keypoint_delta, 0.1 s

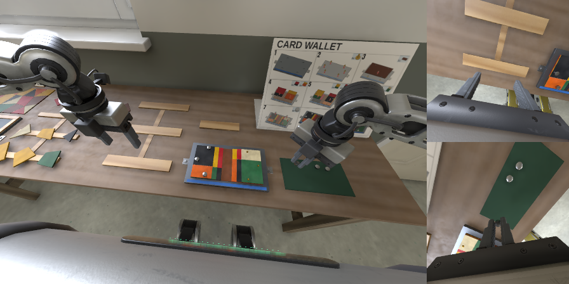R 251 370 199, 0 100 0, 59 0 -81, 13. L -248 312 227, -1 100 0, 99 1 -12, 72. Base. Head 5 54. Camera 434, 0 81 59, 100 0 0

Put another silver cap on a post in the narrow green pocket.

R458498519507500490493500510 L500500500 B500500500 E499500
